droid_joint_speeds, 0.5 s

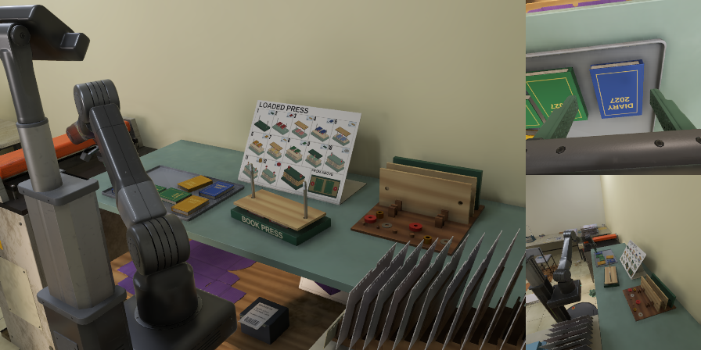R joints -68 56 53 -16 65 75, 428 589 66, 26 0 -96, 2 100 1, 88. Torso joints 422. Base. Camera -643 -861 760, 73 56 -39, 59 -81 -7

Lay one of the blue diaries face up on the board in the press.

[0.00, 0.07, -0.05, 0.00, 0.00, -0.02, 0.20, 0.000, 0.000, 0.000, 0.000]
